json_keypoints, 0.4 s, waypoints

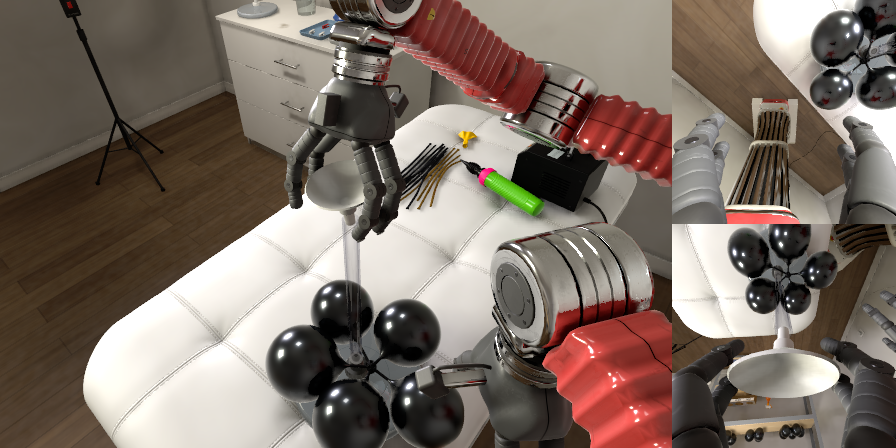R 608 -305 426, 22 29 -93, -71 71 6, 85, tips 19 -52 147, 18 49 147, -18 49 147, -18 -49 147. L 464 -89 294, 0 0 -100, 0 -100 0, 126, tips 18 74 147, 18 -74 147, -18 -74 147, -18 74 147. Camera 612 93 759, 0 -75 -67, -100 5 -5
{"right": {"points": [582.0, -340.5, 537.7, 645.2, -342.2, 423.1, 571.2, -268.3, 429.1], "thumb": [18.7, -51.7, 146.6], "index": [18.4, 49.1, 146.6], "middle": [-18.4, 49.2, 146.6], "ring": [-18.4, -49.3, 146.6]}, "left": {"points": [463.7, -89.4, 413.7, 463.5, -162.5, 293.7, 463.5, -16.4, 293.7], "thumb": [18.4, 74.0, 146.6], "index": [18.4, -74.1, 146.5], "middle": [-18.4, -74.1, 146.5], "ring": [-18.4, 74.1, 146.5]}}

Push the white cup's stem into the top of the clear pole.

{"right": {"points": [582.1, -340.5, 536.1, 635.8, -332.4, 422.3, 581.3, -278.0, 426.7], "thumb": [18.7, -40.4, 146.6], "index": [18.4, 30.5, 146.6], "middle": [-18.4, 30.2, 146.6], "ring": [-18.4, -30.4, 146.6]}, "left": {"points": [463.2, -89.4, 413.1, 463.1, -162.4, 293.1, 463.2, -16.3, 293.1]}}
